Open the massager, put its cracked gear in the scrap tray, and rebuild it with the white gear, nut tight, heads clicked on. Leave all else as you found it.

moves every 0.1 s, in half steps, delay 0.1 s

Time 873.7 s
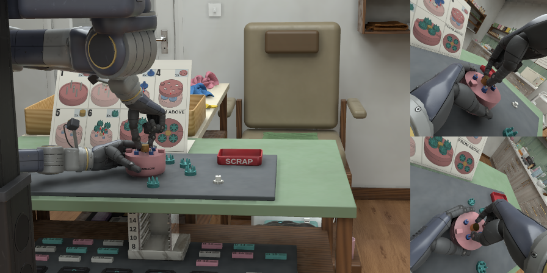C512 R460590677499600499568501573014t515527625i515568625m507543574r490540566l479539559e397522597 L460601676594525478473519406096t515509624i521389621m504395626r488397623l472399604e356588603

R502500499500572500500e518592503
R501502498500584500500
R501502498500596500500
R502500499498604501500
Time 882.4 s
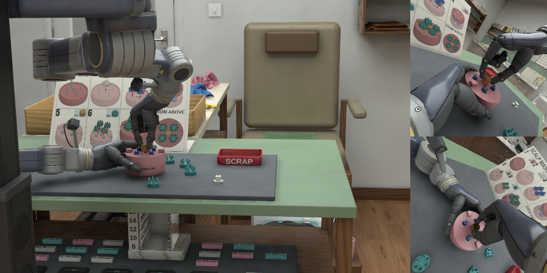C512 R460590677500600500424500565006t515531624i516561625m506544567r490540559l479539554e418530621 L460601676594525478473519406096t514509624i521389621m504395626r488397623l472399604e356588603

R501500498500398500500
R501500498500398500500e567512530
R501500496498400501500m500501498r499501499l500501499
R499498498499430502500
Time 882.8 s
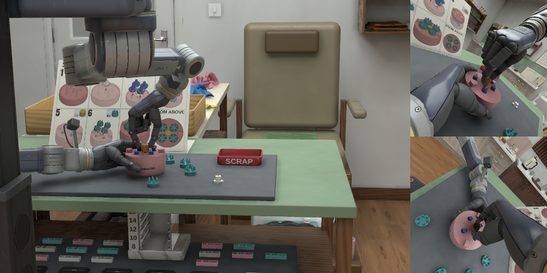C512 R460590677500600500400500493006t515531624i516561625m507544565r490541557l479540552e433534629 L460601676594525478473519406096t514509624i521389621m504395626r488397623l472399604e356588603

R499496498501472502500e519494509
R501494498r500501499l500501499
hold
hold
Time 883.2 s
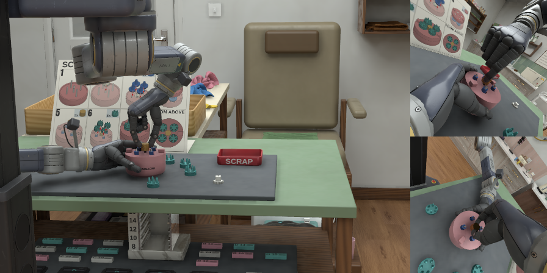C512 R460590677500600500404500471007t515531624i516561625m507545563r490542556l478541551e438534631 L460601676594525478473519406096t514509624i521389621m504395626r488397623l472399604e356588603

R499492498
R501480498500502500500e499476504 Lt500489502i498504501m501508501r500504501
R508454491500514500500e491450505 Lt500496501i499501500m500503500r500501500
R518436482502528499500e484436503 Lt500501500i500499500m500499500r500499500
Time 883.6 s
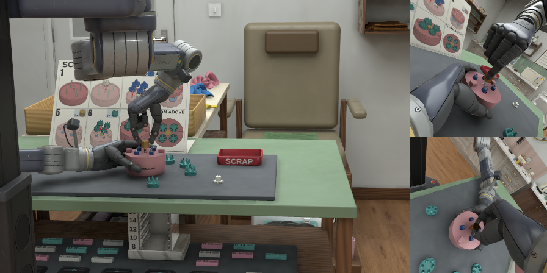C512 R461587677499600500404500473007t515531624i516561625m507545563r490542556l478542551e438532631 L460601677594525478473519406096t515509624i521390621m504395626r488397623l472399604e356588603

R536458460504536499500e483440499 Lt500502500i500497499m500498499r500497499l500498499
R554494442504536501500e498446499 Lt499502499i500497498m500497498r500496499l500497498
R559528439502534501500e512458505 Lt499503499i500497497m500496497r500496498l500496498
R556552444502534499500e523470508 Lt499512493i499492493m500490493r500491495l500490493e501498504
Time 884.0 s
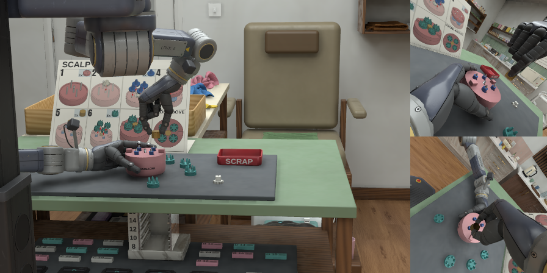C512 R470581668499600503400499499007t515531624i516561625m507545563r490542556l478542551e435519631 L460601676594526478473519406096t515512623i522386620m504392625r488394622l472398603e356588603

R550566450502534499500t502513496r500501500e526496509 L498498499t500510494m500492495
R539572457502534499500e521522508 L494496502t500506496i500497498m500496498r500493496
R528568467502534499500e517530508 L492496502i500503503
R517560478502532499500e514528504 L492498500i500506505
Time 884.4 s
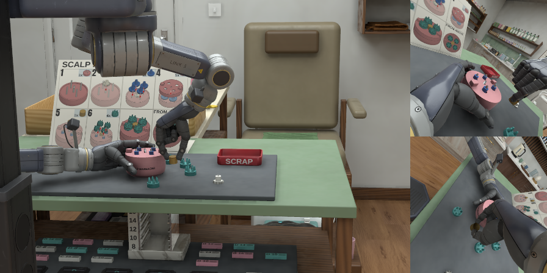C512 R480596658500600505403499525007t515531624i516561625m507545563r490543556l478542551e439517632 L460601677594526478473518405096t515522619i521379614m504384620r488385617l473390598e355588603

R507544489502520499500 L492498500t500499499i500505504
R501526496 L494496500
R498514499 L494496500
R498508499t501510497i501491497 L494498500
